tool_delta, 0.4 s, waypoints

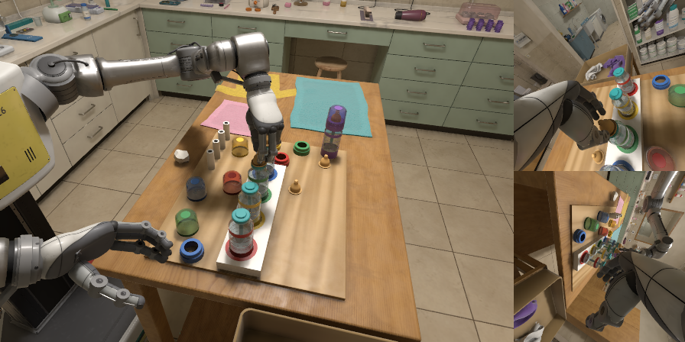R -158 447 275, 88 42 -20, 14 16 98, 78, tips 11 4 134, 25 98 136, 6 98 135, -11 99 131. L 19 460 621, 0 100 0, -40 0 92, 29, tips 15 -26 134, 26 -72 135, 7 -71 135, -11 -46 61. Base. Camera 1499, 1 64 77, 100 -2 0

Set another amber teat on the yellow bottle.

R500499500500500500499t500500500i500499500m500499500r500500500 L454512473498495486521t498508500i500489500m500487500r500503509 B500500500
